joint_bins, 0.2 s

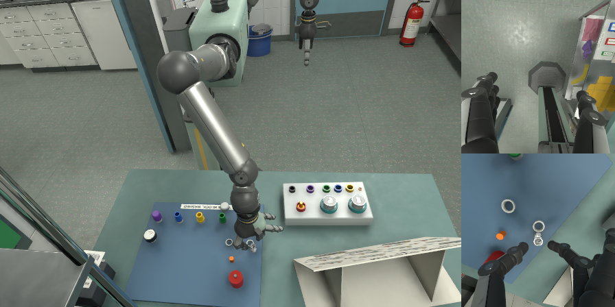R joints 10 121 -68 101 -31 22 49, 205 -690 62, 1 1 -100, 75 66 1, 31, tips 0 -25 145, 23 103 129, 0 24 146, -23 98 133. L joints 130 39 -110 134 -73 26 -86, 380 155 236, 0 0 -100, 0 -100 0, 126, tips 0 76 145, 23 -74 147, 0 -74 147, -23 -74 147. Torso joints 770. Base. Camera 313 -1157 945, -19 68 -71, 98 14 -12

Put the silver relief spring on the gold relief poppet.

127 124 128 125 129 127 128 63 128 128 128 128 128 128 128 128 128 128 128 128 128 128 128 128 128 128 128 255 128 128 128 128 128 128 128 128 128 128 128 128 128 128 128 128
